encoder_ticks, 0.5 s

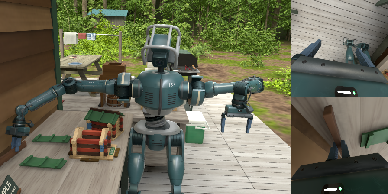R joints 82 96 -111 52 -53 51 131, 291 -774 44, 39 -6 -92, 14 99 -1, 13. L joints 141 76 -127 117 106 -96 38, 362 357 238, 0 0 -100, 0 -100 0, 110. Torso joints 389. Base. Camera 1485 -73 722, -96 -1 -29, -2 100 4
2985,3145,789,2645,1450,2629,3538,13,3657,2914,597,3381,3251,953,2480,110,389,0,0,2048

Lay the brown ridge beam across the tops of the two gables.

3047,3339,976,2976,1244,2816,3542,0,3657,2915,597,3381,3251,953,2480,110,389,0,0,2048
